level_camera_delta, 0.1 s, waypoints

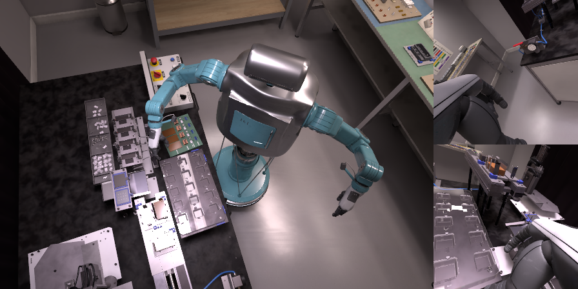R -183 1265 584, 32 94 -15, -45 1 -89, 41, tips 15 8 125, 15 85 126, 7 44 74. L 580 1170 304, 0 100 0, 44 0 90, 39, tips 15 -10 124, 15 -84 125, 6 -44 74. Base. Camera 1634, 5 89 44, 100 -6 0

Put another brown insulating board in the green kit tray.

R500461431500478501499t500500500i500501500m500500500 L500500500500500500499t500500500i500501500m500500500 B500500500
